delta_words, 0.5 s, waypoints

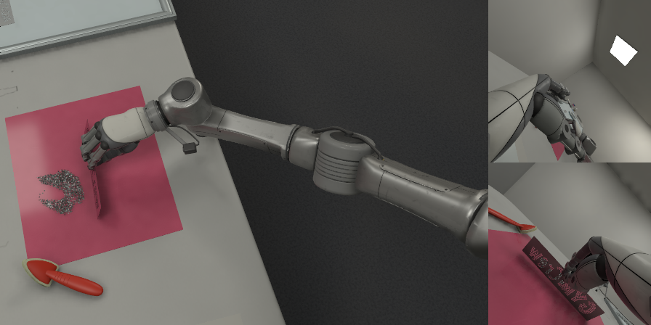R -276 1083 618, -61 78 -13, -69 -60 -41, 0, tips 19 50 132, 24 61 137, 6 59 135, -11 56 131. L -113 909 134, 18 -16 97, 98 10 -16, 104, tips 9 10 133, 25 -112 135, 7 -113 135, -11 -113 131. Camera 1871, 2 87 50, 100 -3 0

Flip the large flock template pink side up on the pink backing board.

R right 2 away 1 tipaway 0t501521489i498483493m499492495r500497499 L right 0 tipaway 0
